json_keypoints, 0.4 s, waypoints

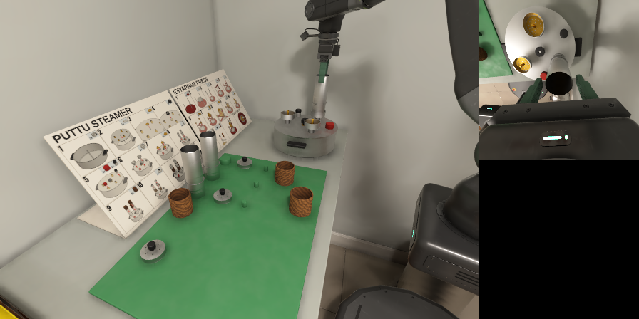R 566 -349 268, 0 0 -100, 22 -98 0, 68. Base. Camera 254 604 468, 53 -68 -50, -80 -59 -4
{"arm": {"points": [566.0, -349.0, 387.6, 556.7, -306.7, 267.4, 576.2, -392.2, 267.8]}, "base": [0.0, 0.0, 0.000]}

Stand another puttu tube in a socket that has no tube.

{"arm": {"points": [572.6, -330.4, 449.7, 563.4, -288.3, 329.5, 582.8, -373.7, 330.0]}, "base": [0.0, -0.2, 0.000]}
